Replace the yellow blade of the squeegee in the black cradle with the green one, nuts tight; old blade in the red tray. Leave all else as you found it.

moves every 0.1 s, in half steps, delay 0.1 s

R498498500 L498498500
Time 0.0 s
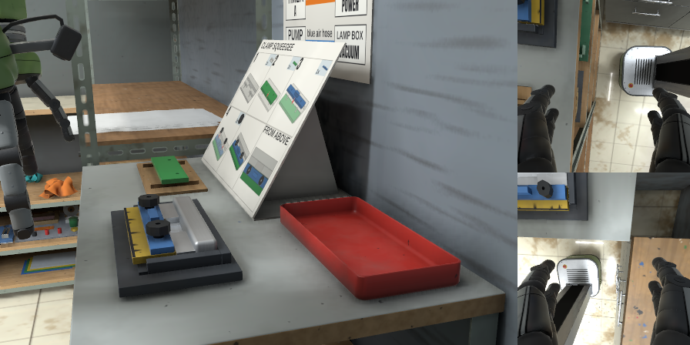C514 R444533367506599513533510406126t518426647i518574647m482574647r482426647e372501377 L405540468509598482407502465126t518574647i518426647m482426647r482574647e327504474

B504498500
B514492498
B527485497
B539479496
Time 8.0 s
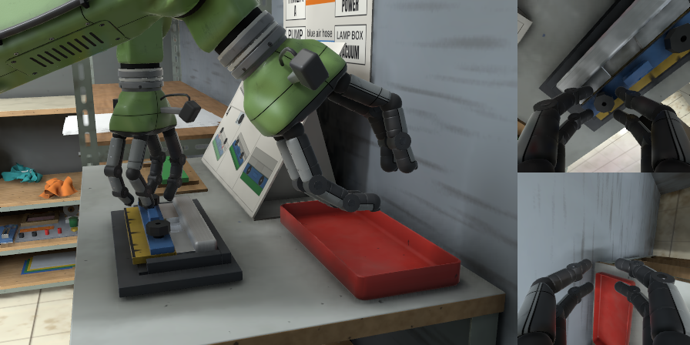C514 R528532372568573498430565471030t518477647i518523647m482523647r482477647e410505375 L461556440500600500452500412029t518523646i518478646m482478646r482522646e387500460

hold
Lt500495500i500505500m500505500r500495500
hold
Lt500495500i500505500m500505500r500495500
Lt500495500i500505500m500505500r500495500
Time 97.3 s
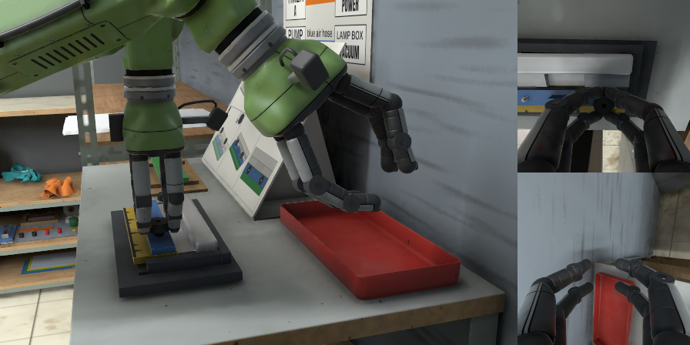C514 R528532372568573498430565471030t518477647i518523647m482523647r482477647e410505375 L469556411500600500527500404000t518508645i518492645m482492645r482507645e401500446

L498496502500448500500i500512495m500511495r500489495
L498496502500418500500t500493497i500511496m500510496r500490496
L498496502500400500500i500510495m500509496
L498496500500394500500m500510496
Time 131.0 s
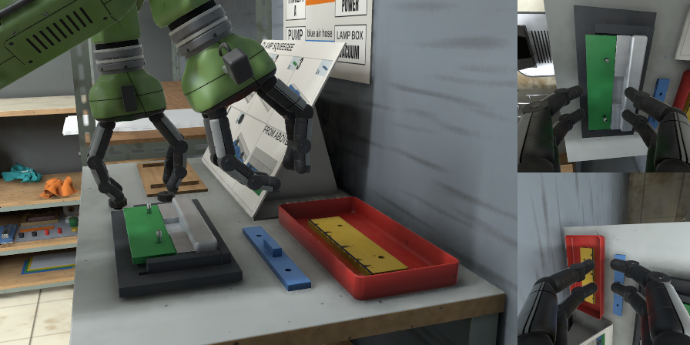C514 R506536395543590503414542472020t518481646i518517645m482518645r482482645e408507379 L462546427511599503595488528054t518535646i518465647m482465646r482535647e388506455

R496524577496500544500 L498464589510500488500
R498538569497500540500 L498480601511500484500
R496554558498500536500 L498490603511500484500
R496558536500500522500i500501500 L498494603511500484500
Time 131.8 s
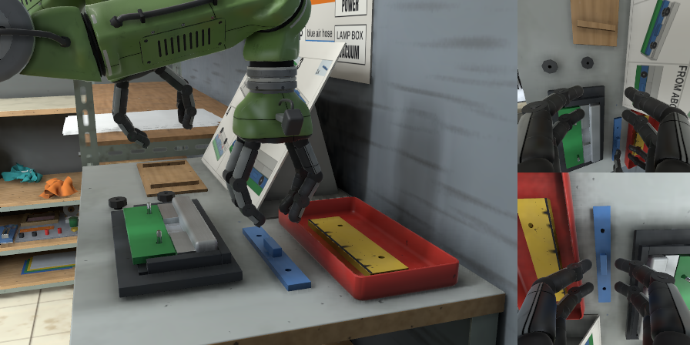C514 R505555416500600499404499472030t518477647i518523646m482523646r482477646e432499390 L463536467533593516590464525055t518535646i518465647m482465646r482535647e373509466

L500496604511500482500
L500496604511498484500
L500494602511498484500
L498494601513500482500
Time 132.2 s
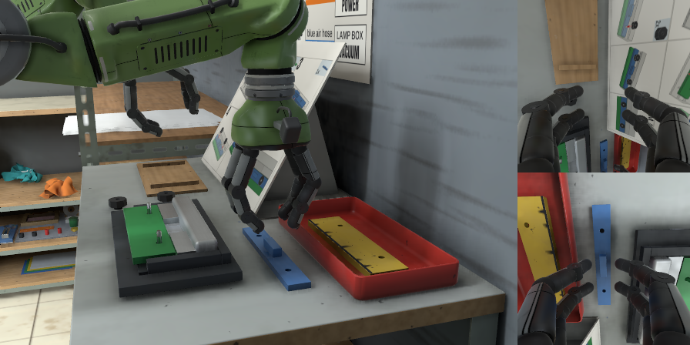C514 R504556416500600500404500471030t518477647i518523646m482523646r482477646e432500390 L463534490544587523584451522055t518535646i518465647m482465646r482535647e366513469

L498496601513500482500
L497496597511498482500
L498494589509498483500
L499496575508500487500
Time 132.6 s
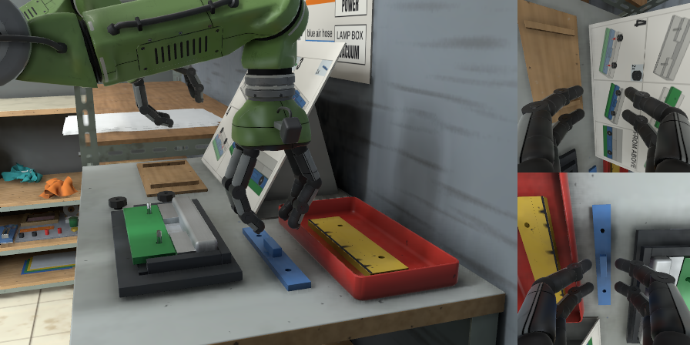C514 R505556416500600500404500471030t518477647i518523646m482523646r482477646e432500390 L464533513555578530577439518055t518535646i518465647m482465646r482535647e363516470

L500496559508500489500
L499498538505498493500
L498498522503498494500
L498498510
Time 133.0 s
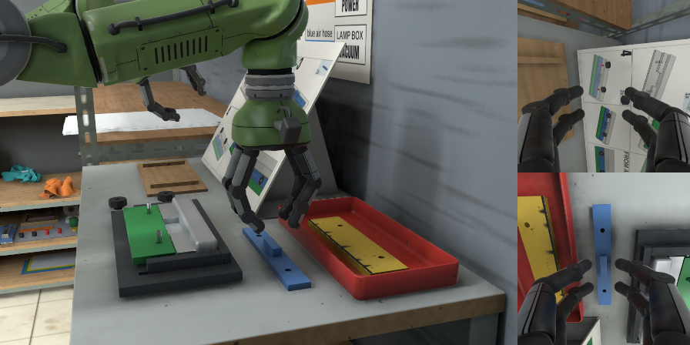C514 R505556416500600500404500471030t518477647i518523646m482523646r482477646e432500390 L464532526560572533572433515055t518535646i518465647m482465646r482535647e363517471

hold
L498498500
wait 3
L498498498
hold
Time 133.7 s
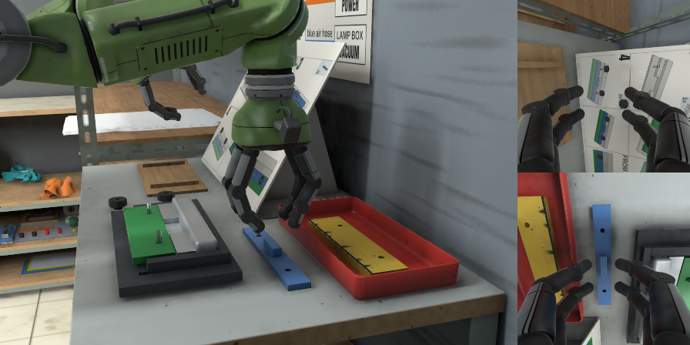C514 R505556416500600500404500471030t518477647i518523646m482523646r482477646e432500390 L464532528561571534571432515055t518535646i518465647m482465646r482535647e363517471

L498498498
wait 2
R498508498
R498516498
R500522500500498500500
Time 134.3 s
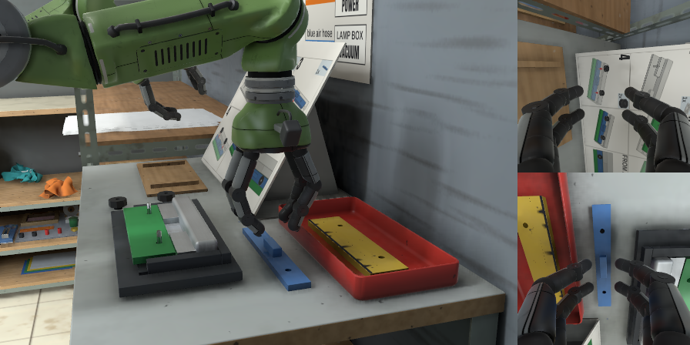C514 R505557416500600500404500472030t518477647i518523646m482523646r482477646e432500390 L464532527561571534571432515055t518535646i518465647m482465646r482535647e363517471

R500524500
R498522500
R496518499502500500500
R498512500
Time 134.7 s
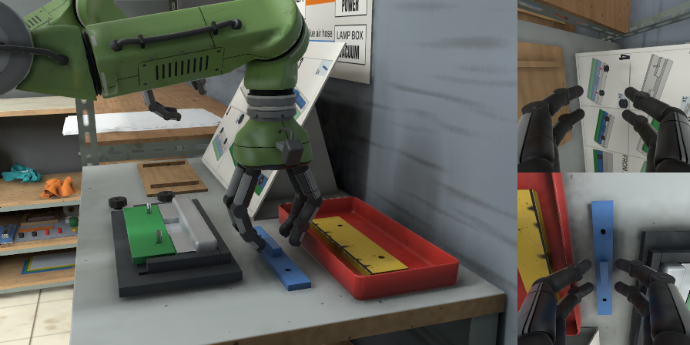C514 R505563416500600500404500471030t518477647i518523646m482523646r482477646e432502390 L464532527561571534571432515055t518535646i518465647m482465646r482535647e363517471

R498508498
R498504498
hold
hold
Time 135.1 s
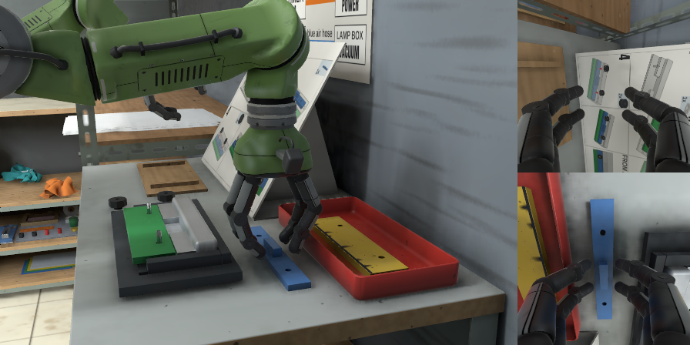C514 R505564416500600500404500471030t518477647i518523646m482523646r482477646e432503390 L464532527561571534571432515055t518535646i518465647m482465646r482535647e363517471

Rt500503500i500498500m500498500r500502500
Rt500505500i500495500m500496500r500504500
Rt500505500
Rt500505500i500495500m500496500r500504500
Rt500505500i500495500m500496500r500504500
Rt500505500i500495500m500496500r500504500
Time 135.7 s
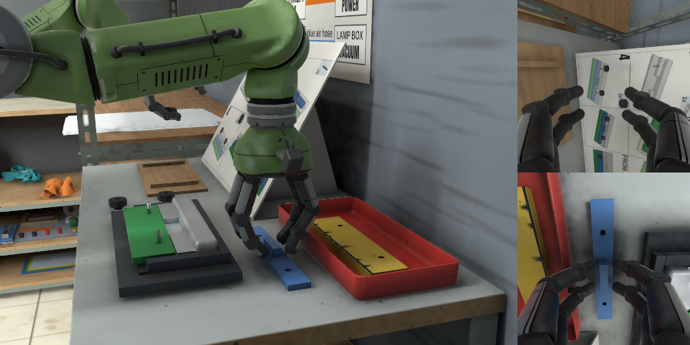C514 R505564416500600500404500471020t518483647i518518646m482519646r482481646e432503390 L464532527561571534571432515055t518535646i518465647m482465646r482535647e363517471

Rt500505500i500495500m500496500r500504500
Rt500505500i500495500m500496500r500504500
Rt500500499i500495500m500496500r500504500
Rt500499499i500500499m500496500r500504500
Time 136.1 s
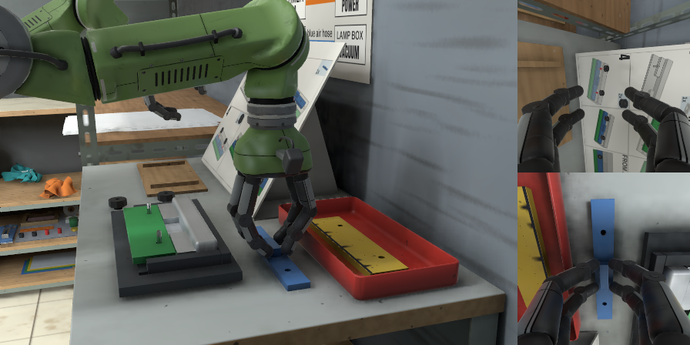C514 R505564416500600500404500471010t518488647i518514647m482515646r482486646e432503390 L464532527561571534571432515055t518535646i518465647m482465646r482535647e363517471

Ri500500499m500499500r500504500
R498498500t500506498i500493497m500496498r500505498
R498490500t500512496i500483494m500486494r500514494
R498480500t500517493i500475489m500477489r500522489
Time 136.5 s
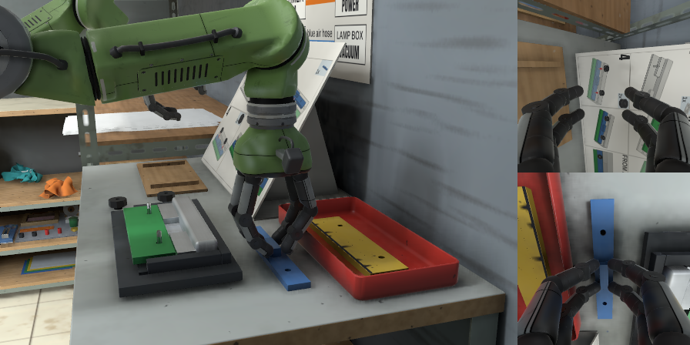C514 R505564416500600500404500471008t518488646i518513646m482513646r482488647e432503390 L464532527561571534571432515055t518535646i518465647m482465646r482535647e363517471

R498466500t500517492i500475487m500477488r500523488
R496456499
R489444502m500478489
R479436504i500476488
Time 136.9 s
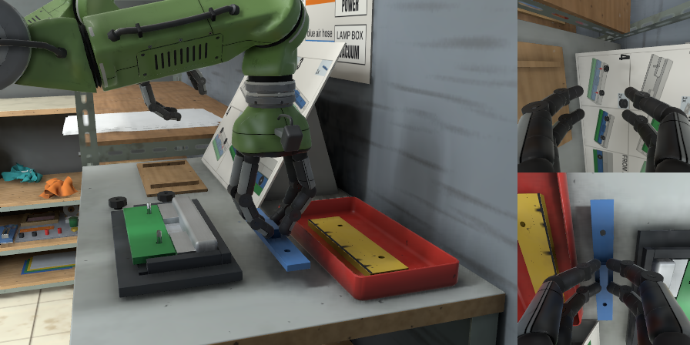C514 R504557416500600500404500471006t518489646i518511646m482511646r482489646e432501390 L464532527561571534571432515055t518535646i518465647m482465646r482535647e363517471

R452440510
R424452517
R405470521
R394488524
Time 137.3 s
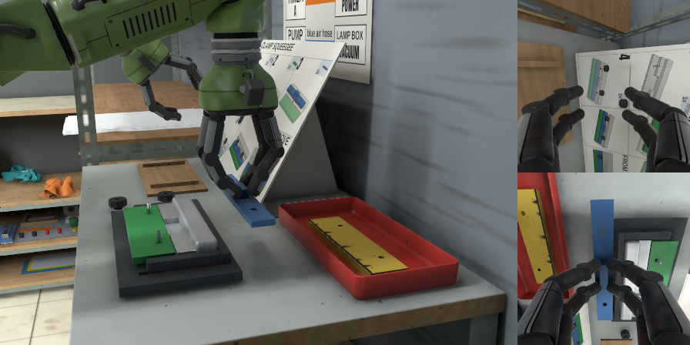C514 R492545419501600501404501471006t518489646i518511646m482511646r482489646e424498389 L464532527561571534571432515055t518535646i518465647m482465646r482535647e363517471

R394500524
R400508523499502504500
R423520519
R445528512
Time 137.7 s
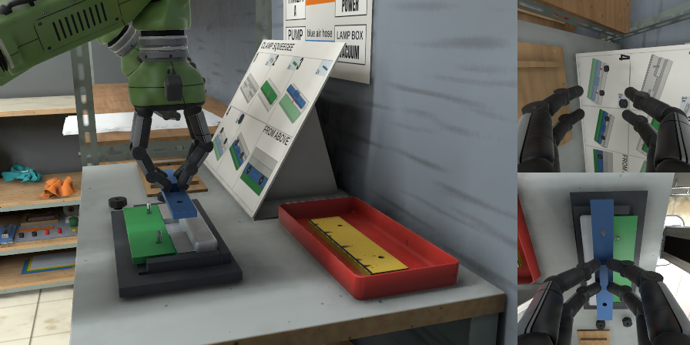C514 R470545424501600500404501471006t518489646i518511646m482511646r482489646e408501385 L464532527561571534571432515055t518535646i518465647m482465646r482535647e363517471

R471528505
R490522500 L498500498
hold
R498502500
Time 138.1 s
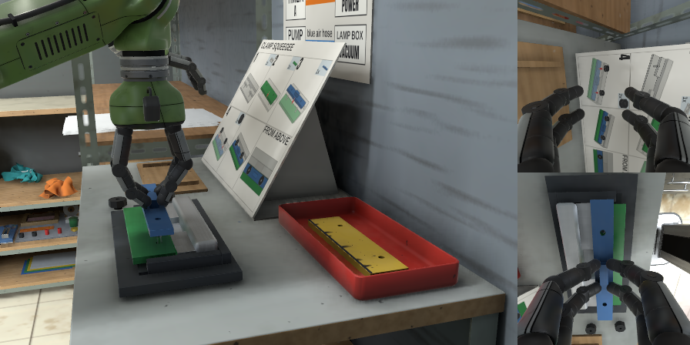C514 R465551425499600500404499471006t518489646i518511646m482511646r482489646e403505383 L464532527561571534571432515055t518535646i518465647m482465646r482535647e363517471

hold
hold
hold
R498502498500500498500
R496508497
